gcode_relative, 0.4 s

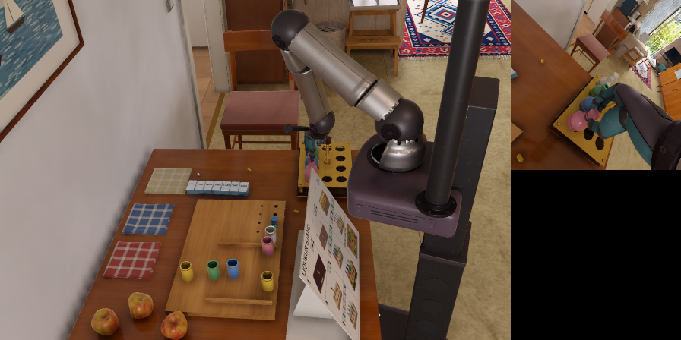R 370 -265 154, 0 0 -100, 45 -89 0, 17, tips 15 31 124, 23 63 125, 6 63 124, -10 43 56, -22 42 51. Base. Camera -72 1106 1200, 34 -72 -61, -92 -38 -7

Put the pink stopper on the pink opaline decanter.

G91 G1 X-0.8 Y0.6 Z-6.9 A0.0 B0.0 C0.0 S2.5
